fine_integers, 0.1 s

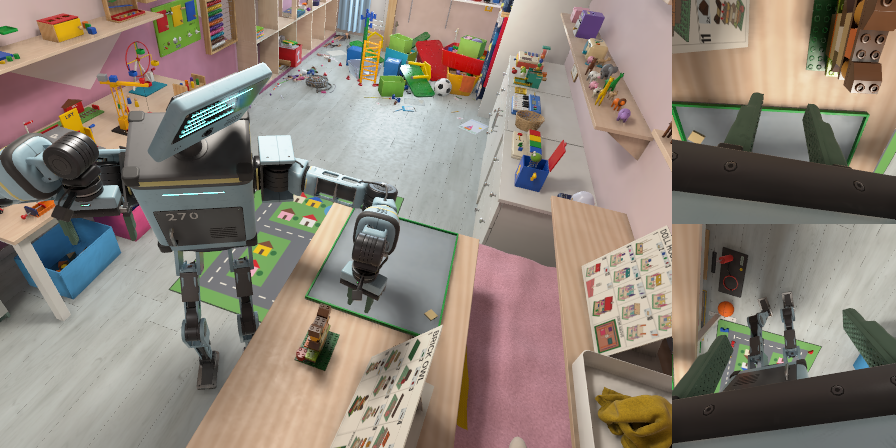R 399 -164 427, 0 0 -100, 0 -100 0, 110. L 481 431 193, 0 0 -100, -65 -76 0, 41. Base. Camera 1150 167 1081, -73 19 -65, 19 98 8
39917,-16377,42667,-31396,-6,-65,11000,48143,43059,19302,-29480,10858,53,4081,0,0,0

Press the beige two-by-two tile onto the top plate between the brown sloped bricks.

39956,-16392,42540,-31403,-4,-35,11000,47018,48153,18257,-28969,12146,101,4081,20,-2,-2
